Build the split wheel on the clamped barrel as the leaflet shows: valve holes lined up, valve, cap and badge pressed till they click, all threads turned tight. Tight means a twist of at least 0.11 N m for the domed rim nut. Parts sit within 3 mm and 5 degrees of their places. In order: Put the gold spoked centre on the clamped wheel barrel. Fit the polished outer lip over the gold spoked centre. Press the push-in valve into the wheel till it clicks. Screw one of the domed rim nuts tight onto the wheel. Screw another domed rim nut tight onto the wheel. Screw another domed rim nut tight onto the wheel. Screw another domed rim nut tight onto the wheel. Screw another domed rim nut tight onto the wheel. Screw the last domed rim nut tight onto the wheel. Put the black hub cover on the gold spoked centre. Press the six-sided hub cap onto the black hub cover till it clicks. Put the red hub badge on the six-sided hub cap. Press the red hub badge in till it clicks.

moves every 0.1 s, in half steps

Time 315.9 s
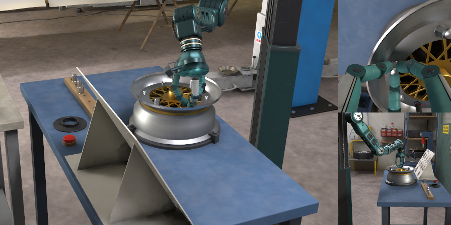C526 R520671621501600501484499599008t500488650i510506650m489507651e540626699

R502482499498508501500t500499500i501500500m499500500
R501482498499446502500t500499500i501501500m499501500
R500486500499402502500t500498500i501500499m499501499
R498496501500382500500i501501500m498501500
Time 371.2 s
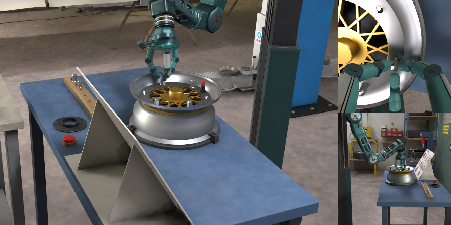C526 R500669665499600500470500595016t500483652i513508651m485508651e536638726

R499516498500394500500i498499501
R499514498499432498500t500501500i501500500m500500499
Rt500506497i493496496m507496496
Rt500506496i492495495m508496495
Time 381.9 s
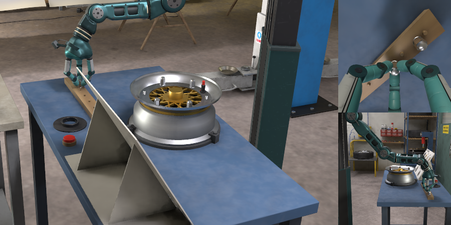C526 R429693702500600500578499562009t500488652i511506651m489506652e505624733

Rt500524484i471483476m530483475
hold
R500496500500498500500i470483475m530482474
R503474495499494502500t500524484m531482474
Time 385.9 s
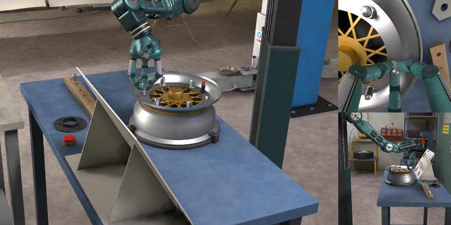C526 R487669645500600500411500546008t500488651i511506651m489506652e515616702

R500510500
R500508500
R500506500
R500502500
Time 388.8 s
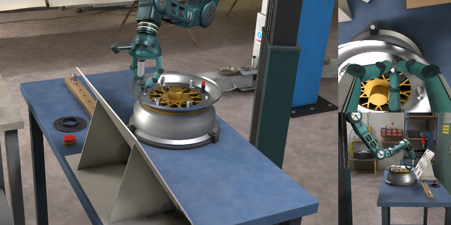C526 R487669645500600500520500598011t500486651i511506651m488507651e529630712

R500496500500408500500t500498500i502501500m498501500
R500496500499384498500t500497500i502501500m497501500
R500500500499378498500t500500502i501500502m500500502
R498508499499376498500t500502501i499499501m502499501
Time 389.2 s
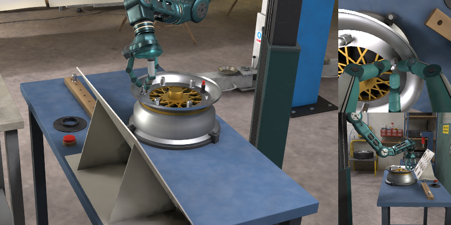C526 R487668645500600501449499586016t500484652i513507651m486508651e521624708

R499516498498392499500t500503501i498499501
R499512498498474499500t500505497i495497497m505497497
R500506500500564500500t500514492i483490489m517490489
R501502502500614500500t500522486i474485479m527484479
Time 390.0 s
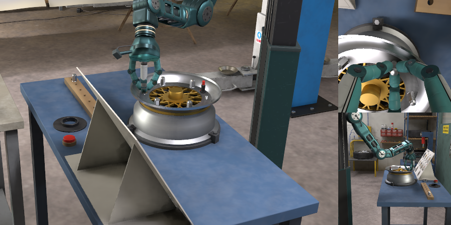C526 R487671645501600501510499600009t500487651i510506650m488507651e528630712

R502484499499522502500t500499500i501500500m499500500
R500482500499456502500t500499500
R500484500498408501500t500498499i501501499m499501499
R500494500500382500500i501501499m498501499
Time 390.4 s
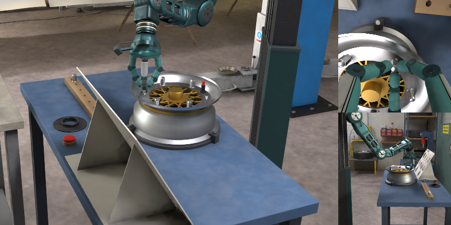C526 R487668645500600500490500600012t500486651i512507651m487507651e526628711

R498502499500376500500t500501502i500500502m500500502
R498510499499376498500t500502502
R500516500499394498500t500503501
R500514500499476498500t500502499i498499499m502499499
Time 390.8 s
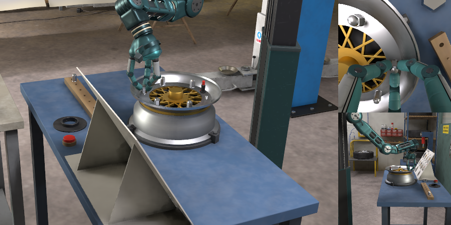C526 R487670645500600500419500559013t500485653i512507653m486508653e517619704

R501506502500564500500t500507496i492495495m509495495
R501502502500614500500t500510494i487493492m514492491
R501500502500624500500t500511494i487493492m515492491
R501498502500624500500t500514492i483490489m518490488
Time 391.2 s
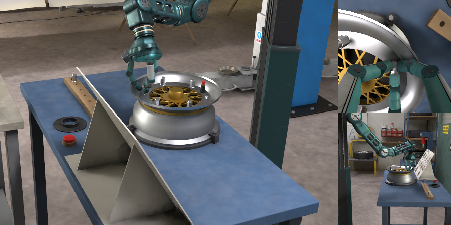C526 R487671645500600501468499595010t500487652i511506651m488507652e523626710

R502498499498616501500t500518490i479488485m521488485
R502496499499576502500t500519489i478487484m523487483
R502496499499532502500t500519489i477487483m524486483
Rt500520488i476486482m524486482
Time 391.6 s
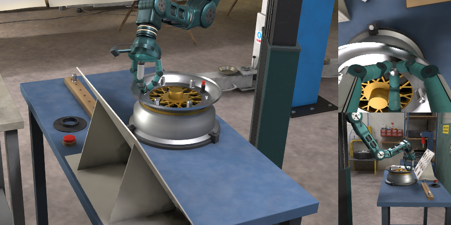C526 R487671645501600500523500597009t500487651i510506651m488507651e530631713

Rt500518490i479488485m522487485
Rt500514493i484491490m517490489
hold
R500492500t500507497i491495495m509495495
R500486500500498500500t500500499i499500500m501500500
R500482500500472500500t500499500i501500500m499500500
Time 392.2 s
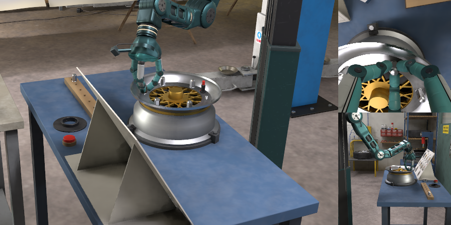C526 R487670645500600500523500597011t500486652i511507652m487507652e530631713

R500484500500428500500t500499499i501500499m499501499
R501492502500392500500t500498500i501500499m499501499
R500500500500378500500t500497500i502501500m498501500
R498506499499376498500t500502501i499500501m502499501
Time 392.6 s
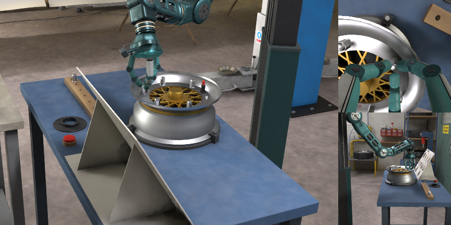C526 R487668645499600500459499591015t500484652i513507651m486508651e522625709

R498516499501376498500m502499501
R500516500499430498500m503498501
R501508502500524500500t500504498i495497497m505497497
R501504502500594500500t500512493i484491490m517490489
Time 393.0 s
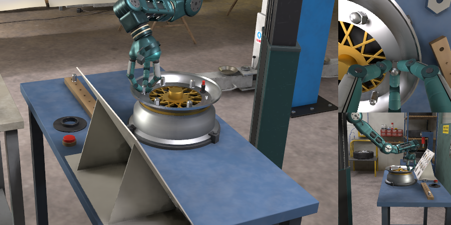C526 R487671645500600500424500565012t500486653i512507652m486508653e518620705

R501500502500620500500t500517489i479488484m523487483
R501500502500624500500t500516491i481489487m520488486
R502498501500626500500t500518489i478488484m523487483
R502492499499598502500t500509495i489494493m512493493
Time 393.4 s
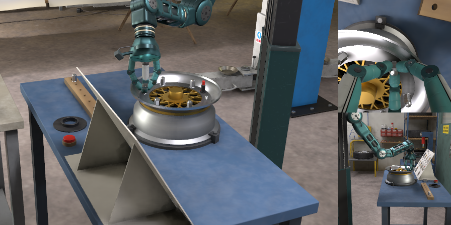C526 R487671645501600501501499600009t500487651i510506651m488507651e527629712

R502486499499550502500t500500501i500500501m500500501
R502482499499486502500t500499500i501500500m499501500
R500482500500428500500t500498500i501501500m499501500
R500492500500392500500t500498499i501500499m498501499
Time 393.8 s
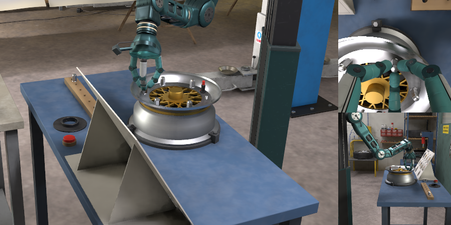C526 R487668645500600500501500600013t500485652i512507652m487508652e527629712

R498500501500378500500t500497500i502501500m497502500
R498506499500376500500t500499501i501501501m499500501
R498514499499376498500t500508497i491495495m510494495
R500516500499430498500t500501501i500500501m500500501
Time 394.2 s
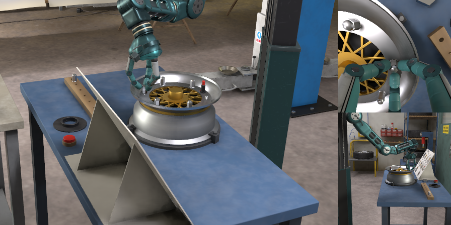C526 R487670645499600500423499564013t500485652i512507651m487508651e517620705

R500508500499524498500t500499500i500500501m500500501
R501504502500596500500t500511494i486492492m515491491
R501500502500620500500t500524485i472484477m530483477
R502500501500624500500t500530480i466481469m535480469
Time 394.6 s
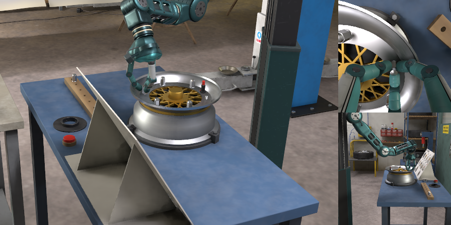C526 R487671645500600501458500591009t500486651i510506651m488507651e522625709

R502498499501624502500
R502492499499598502500t500515492i482489488m519489488
R501486498499550502500t500499500i500500501m500500501
R501482498499488502500t500498500i501501500m499501500
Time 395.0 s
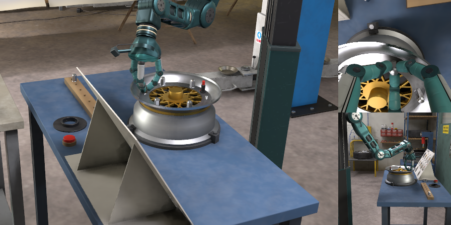C526 R487671645501600501522499597010t500486651i511506651m488507652e529631713

R501482498499428502500t500498500i501501500m499501500
R500490500500392500500t500498500i500500499m499501499
R498498501500378500500i501501499
R498506499499376498500t500502501i502501501m502499501
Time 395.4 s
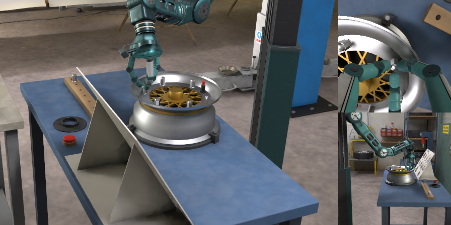C526 R487668645499600500458499591014t500484651i512507651m486508651e522625709

R498514499499376498500t500502501i502501501m502499501
R500514500499430498500t500502501i503502501
R500508500500524500500t500504498i494497497m507496496
R501504502500596500500t500516491i479488486m522487484
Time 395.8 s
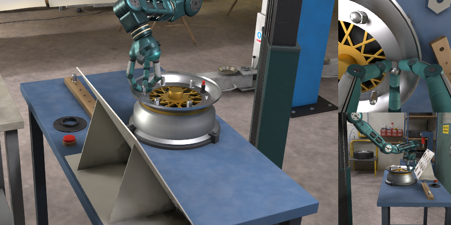C526 R487671645500600500424500565014t500485652i514508651m487508653e518620705

R501500502500622500500t500524484i469482476m532481473
R500500500500624500500t500527481i468482473m535480469
R500498500501624502500t500528481i468482472m534480469
R502494499499596502500t500515492i482490488m519489487
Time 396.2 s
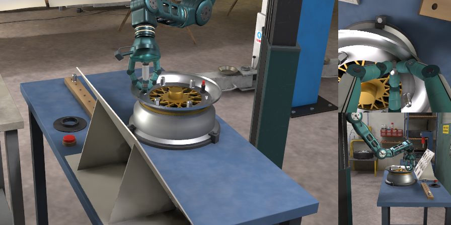C526 R487671645501600501501499600008t500487650i510506650m489506651e527629712

R502486499499550502500t500499500i500500501m500500501
R499482498i501501500m499500500
Rt500498500m499501500
Rt500498500i501501499m499500499
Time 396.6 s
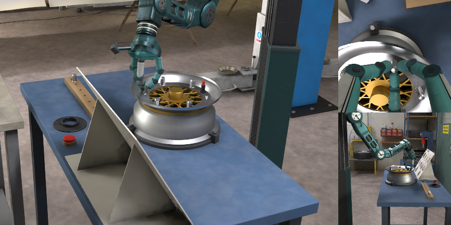C526 R487669645500600500523500597012t500486651i512507650m486508652e529630712

R502500501500498500500t500497500
hold
Rt500498501i503501501m497502500
R498502501500474500500t500497501i503502501
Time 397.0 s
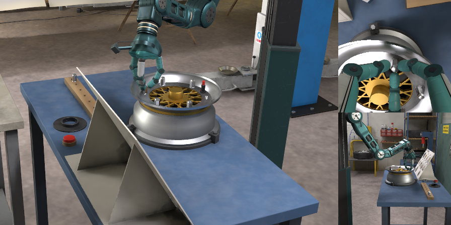C526 R487669645500600500522500597016t500483651i513508650m486508651e529630712

R499502502500428500500i504502502m497502501
R499502502500394500500t500498501
R498502501500380500500
R499506498499376498500t500504500i497498500m504498500
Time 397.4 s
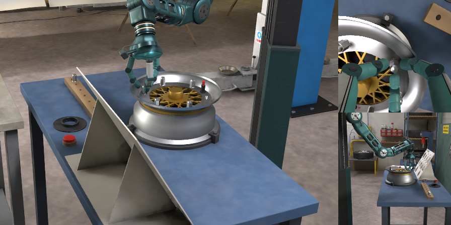C526 R487669645499600501459499591023t500480652i517510652m483510652e523626709

R499514498499376498500t500505500i496498500
R499514498499428498500t500505500
R500508500500522500500t500502500
R501502502500596500500t500508496i490494494m511494494
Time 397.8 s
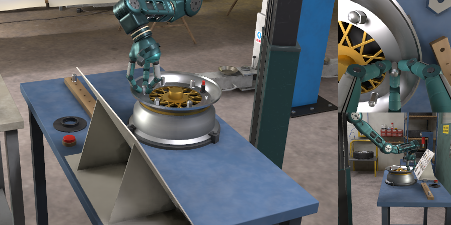C526 R487672645500600500424500565014t500485653i513507652m486508652e518620705

R501500504500622500500t500516491i481489488m522487486
R501500502500626500500t500524485i473485479m530482476
R501500502500626500500t500525484i471484476m531482474
R500496500498600501500t500513493i485491490m517490489
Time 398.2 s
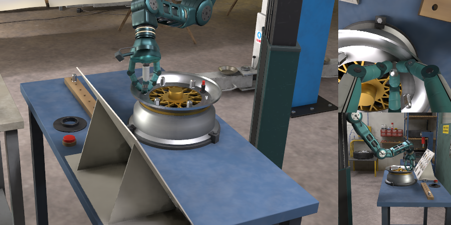C526 R487672645500600501500499600009t500487651i510506650m489507651e527629712

R502486499496552501500t500499500i501500500m499500500
R502482499498490501500t500498500i501501500m499501500
R500484500500430500500t500498500i501501500m498501500
R498492501500392500500t500498500i501501499m498501500
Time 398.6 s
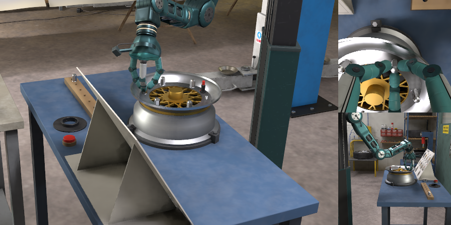C526 R487670645500600501501499600014t500485651i513507651m487508652e527629712

R498498501500378500500t500497500i502501499m497502500
R499504498499376498500t500498501i502501501m501500501
R499514498499376498500t500511495i487492493m514492492
R499516498498430499500t500524487i472484481m529483479
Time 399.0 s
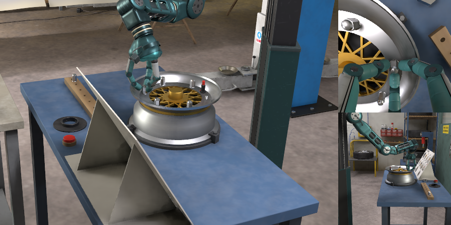C526 R487671645500600501424499564013t500484651i512507650m488507651e518620705

R500508500498524501500t500530480i465480469m535480468
R500504500500594500500t500527482i467481471m534480470
R500504500500622500500i468482472
R500504500500626500500m533481471
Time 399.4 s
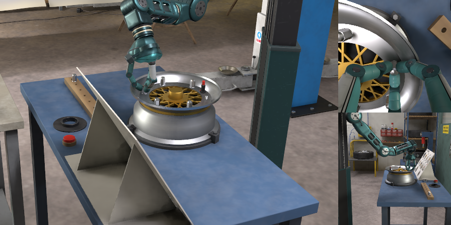C526 R487671645500600501457500590008t500487650i510506649m489506650e522625709

R500504500500628500500
R500500500498600501500t500514492i482490488m519489488
R499492498499552502500t500500501i499500500m501500500
R499488498499490502500t500499500i501500500m499500500
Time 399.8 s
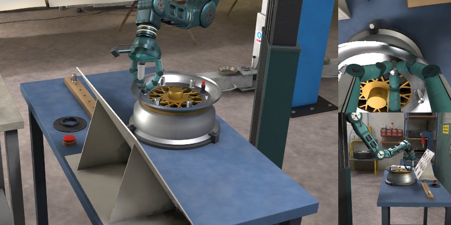C526 R487671645501600501521499598010t500486651i511506650m488507651e529630712

R499488498499432502500t500499499m499501499
R500490500498394501500t500499499i500500499m500500499
R498496501500380500500
R498504499499376498500t500508497i489494494m511494494
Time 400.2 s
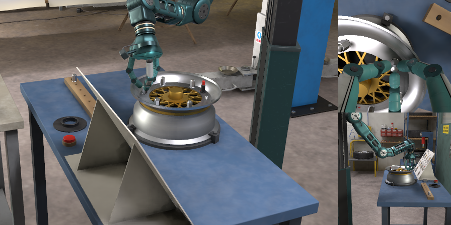C526 R487669645499600501459499591014t500484650i512507650m487507650e522626709

R499514498499376498500t500504499i495497498m506497498
R499516498499430498500t500501500i498499500m502499500
R500516500500524500500
R500516500502596499500m503498499
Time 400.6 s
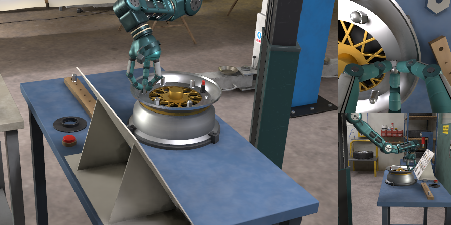C526 R487671645500600500424500565012t500485650i511507650m487507651e517619705

R500508500500622500500t500503500i497498499m505497498
R500502500500626500500t500504499i495497498m506496497
R502504501501628502500t500504498i495497497m508495496
R502500499499602502500t500502498i497498498m503498498
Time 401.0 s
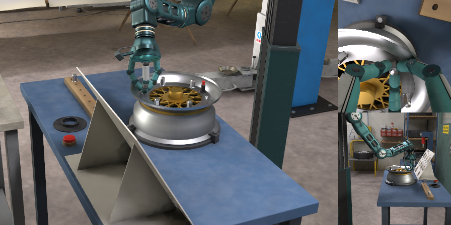C526 R487671645501600501500499600011t500485651i511507650m488507651e527629712

R499492498497552503500t500500499i499500500m499500500
R499486498498490501500t500499500i501500500m498501500
R499486498500430500500t500498500m498501500
R500492500500394500500i500500499
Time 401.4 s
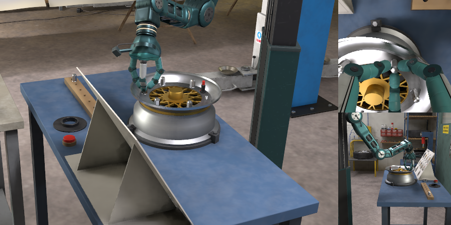C526 R487670645500600501500499600015t500484651i513508651m486508651e527629712

R498498501498380501500t500499500
R498506499498376499500t500501502i503502502m501499502
R498514499499376498500t500501502i504502502
R499514498499402498500t500502501m502499501
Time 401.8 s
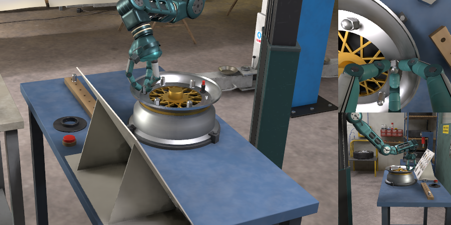C526 R487671645500600501423500564017t500483652i515509652m486508652e517620705

R501508498498450499500t500499500i500500501m501500500
R500502500t500512494i484491492m516491491
Rt500523486i470483479m529483478
Rt500530480i465480468m537479466
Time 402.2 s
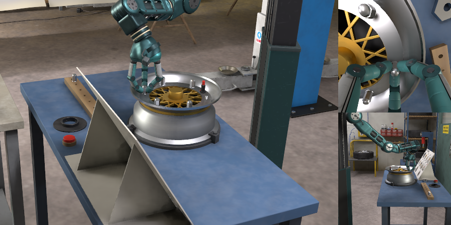C526 R487672645501600500411501546010t500487651i511507651m489506652e515616702

R498500499502528501500t500523485i471483476m530482474
R498498501502574501500t500519489i477487483m525485481
R498498501501610502500t500520488i475486481m527484478
R498498501498624501500t500523485i472484477m531482474
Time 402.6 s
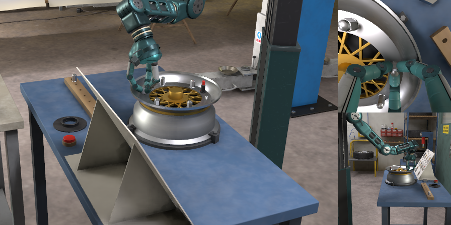C526 R487672645500600501439499579009t500488650i511506650m489506651e520623707

R500500500498624501500t500526483i469482473m534480470
R500500500498624501500t500527481i468481470m535479467
R500496500498598499500t500515492i482490487m520488486
R500486500498550499500t500499500i500500501m500500501
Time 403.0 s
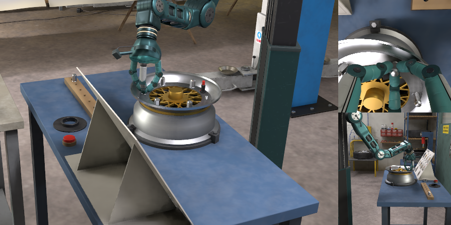C526 R487672645500600500517500599009t500488650i511506650m489506651e529631713

R500482500500488500500i501500500m499501500
R500484500500428500500t500499500i501501500m499501500
R501492502500390500500t500498500i501500499m499500499
R499498502499378498500t500498500i501501499
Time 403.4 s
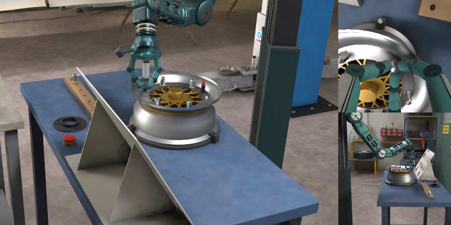C526 R487669645499600500480500598015t500485651i513508651m486508653e525628711

R498506501499376498500t500509496i488493494m515491492
R499516498501374498500t500512495i485491492m518490490
R502516499499428498500t500509497i489494495m513492493
R501516502499522498500t500508497m514492492
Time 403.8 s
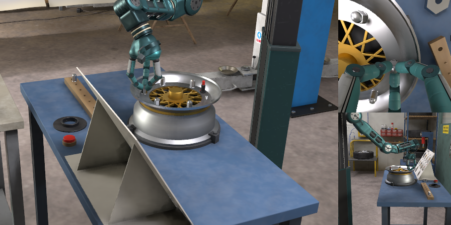C526 R487670645499600499418500557009t500487650i509505649m488507651e516618704

R501516502501594498500t500509496i490494495m515491491
R501516502503622497500t500510495i489494494m516490490
R502516499502626499500
R502516499502626499500t500512494i487493492m518489489
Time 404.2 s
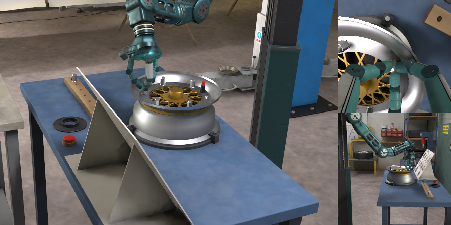C526 R487670645500600500478500598009t500487650i509505649m488507651e524627711

R502512499500598500500t500506497i493496496m509494495
R501504498500550500500t500499500i499500500m501500500
R501500498500490500500i501500500m499500500
R501498498502432499500t500498500i501501500m499501500
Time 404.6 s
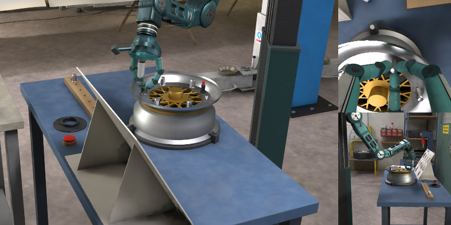C526 R487670645500600500516500599011t500485650i511506650m487507652e529630712

R500498500500394500500t500498500i501501499m498501499
R500500500499378498500
R500506500499376498500t500501502i505503503m498501501
R500514500499376498500t500501502i506503503m497502502
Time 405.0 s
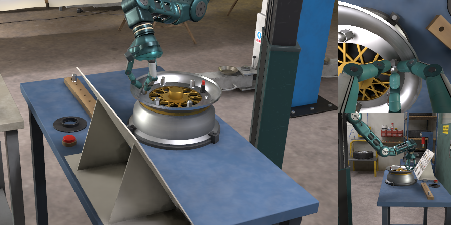C526 R487670645499600501440499580015t500484651i513507650m485509651e520623707

R500516500499428498500t500497501i504502502m498501501
R500508500499522498500t500509494i487492492m514492492
R501504502500596500500t500523486i471483480m531482479
R501502504500622500500t500530480i465480470m537479468
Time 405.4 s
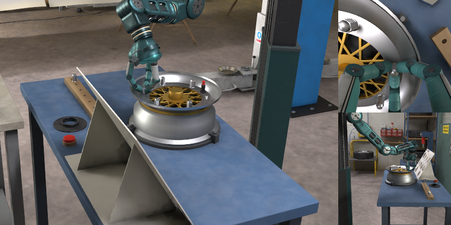C526 R487672645500600501439499579009t500487650i510506649m488507650e520623707

R501500502500626500500t500527482i469482473m535480470
R502502501500626500500t500527482
R502496499498598499500t500514492i483490488m519489487
R502488499498550499500t500499500i499500500m500500501
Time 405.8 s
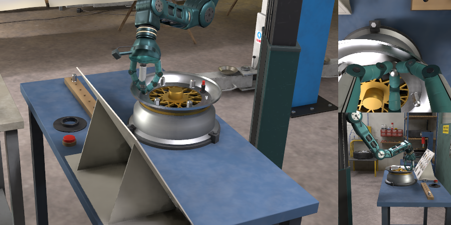C526 R487672645500600501516499599009t500487650i510506649m488507650e529630713

R502484499498490501500i501500500m499501500
R502484499499430502500t500499500i501501500m499501500
R500490500500392500500i500500499
R498496501499380498500
